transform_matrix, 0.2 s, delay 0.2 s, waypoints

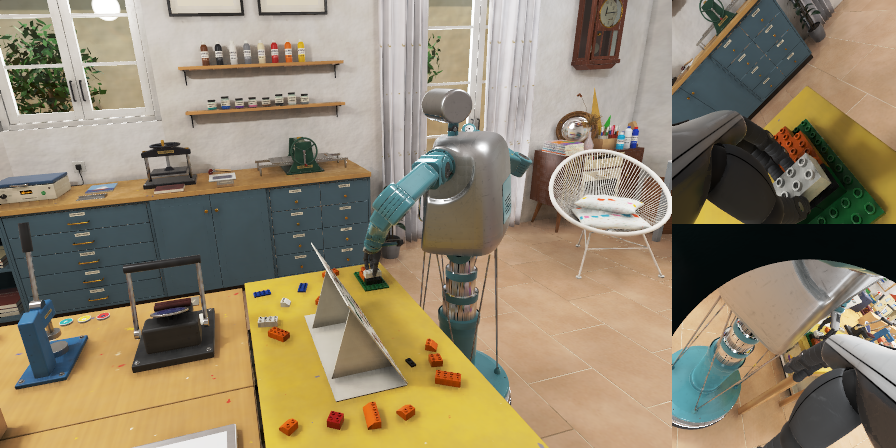R 102 -398 290, 1 0 -100, 0 100 0, 96, tips 15 -12 123, 21 106 124, 4 106 125. L 272 275 58, 0 0 -100, -69 72 0, 27, tips 15 -26 124, 21 -68 125, 4 -68 125. Base. Camera -359 1590 756, 48 -81 -33, -87 -50 -5
right matrix: -1.000 -0.001 0.006 0.102 -0.001 1.000 0.000 -0.398 -0.006 0.000 -1.000 0.290; gripper: 0.096; thumb: 0.015 -0.012 0.123; index: 0.021 0.106 0.124; middle: 0.004 0.106 0.125
left matrix: -0.723 -0.691 0.001 0.272 -0.691 0.723 0.002 0.275 -0.003 0.001 -1.000 0.058; gripper: 0.027; thumb: 0.015 -0.026 0.124; index: 0.021 -0.068 0.125; middle: 0.004 -0.068 0.125
base: 0.000 0.000 0.000

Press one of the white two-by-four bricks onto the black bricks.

right matrix: -1.000 -0.001 0.006 0.102 -0.001 1.000 0.000 -0.398 -0.006 0.000 -1.000 0.291
left matrix: -0.728 -0.685 0.033 0.269 -0.685 0.728 0.018 0.274 -0.036 -0.010 -0.999 0.053; gripper: 0.012; thumb: 0.016 -0.039 0.121; index: 0.020 -0.059 0.123; middle: 0.004 -0.064 0.124
